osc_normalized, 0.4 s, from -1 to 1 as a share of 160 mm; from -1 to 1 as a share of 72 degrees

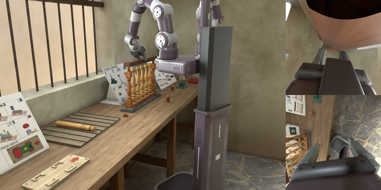R 176 -405 1213, 27 -1 -96, -71 -68 -19, 94. L 426 59 1153, 30 -70 -64, 92 39 0, 46. Base. Camera -983 1287 1378, 73 -64 -26, -66 -75 -1

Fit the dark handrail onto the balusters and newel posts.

[0.000, 0.000, 0.000, 0.000, 0.000, 0.000, -1.00, 0.006, 0.000, -0.071, 0.000, 0.000, 0.000, 0.24, 0.000, 0.000, 0.000]
